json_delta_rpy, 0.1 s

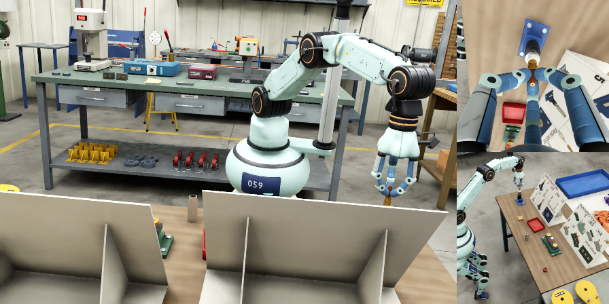R 518 367 193, 0 0 -100, 100 -6 0, 5, tips 0 -11 146, 9 5 146, -9 5 146. Base. Camera 1483 193 561, -93 -21 -32, -24 97 6

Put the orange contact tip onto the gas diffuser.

{"arm": {"position": {"x": 0.8, "y": -0.7, "z": -0.9}, "rotation": {"roll": -0.1, "pitch": 0.1, "yaw": -11.2}, "grip": 0.00}}
